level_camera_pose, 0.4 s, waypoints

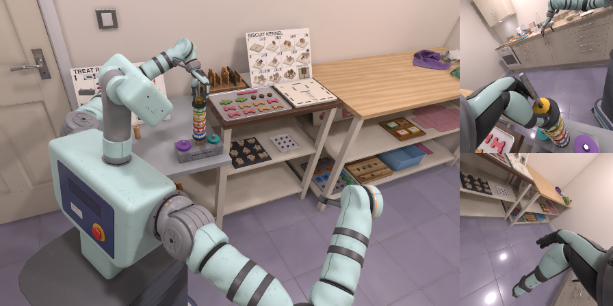R 380 675 518, 0 100 0, 63 0 78, 81, tips 13 -10 103, 18 89 104, 3 90 105. L -74 649 1075, -11 93 -35, -93 3 37, 17, tips 13 -19 104, 13 -59 105, 6 -37 57. Base. Camera 942, 5 65 75, 100 -8 0
R595669379500600500563500578081t500500500i500500500m500500500 L481662519489593465407503537017t500500500i500500500m500500500 B500500500

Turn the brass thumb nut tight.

L481662519507593464401502486019t500502500i500497500m500501500
